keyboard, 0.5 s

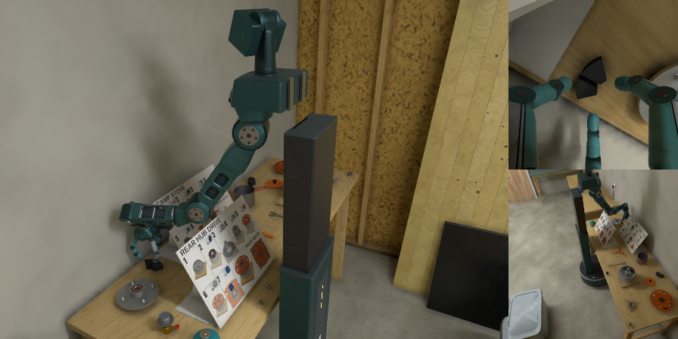R -437 925 1206, 0 100 0, -37 0 -93, 65, tips 0 -41 153, 36 21 153, -35 20 152. Base. Camera 996, -1 42 91, 100 2 0

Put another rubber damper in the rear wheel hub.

> f23 x1
